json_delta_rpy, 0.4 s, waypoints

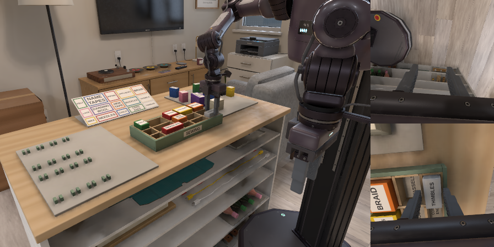R 295 -329 71, 1 0 -100, -40 92 0, 39. L 389 298 167, 0 0 -100, 91 41 0, 51. Base. Camera 737 601 467, -30 -86 -41, -94 33 0

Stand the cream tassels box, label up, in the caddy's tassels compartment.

{"right": {"position": {"x": -19.8, "y": -27.4, "z": 34.8}, "rotation": {"roll": 0.0, "pitch": 0.1, "yaw": -19.2}, "grip": 0.68}, "left": {"position": {"x": -0.2, "y": 0.0, "z": 0.0}, "rotation": {"roll": -0.2, "pitch": -0.4, "yaw": 0.4}}, "base": {"forward": 0.4, "left": -0.2, "turn_left": 0.0}}
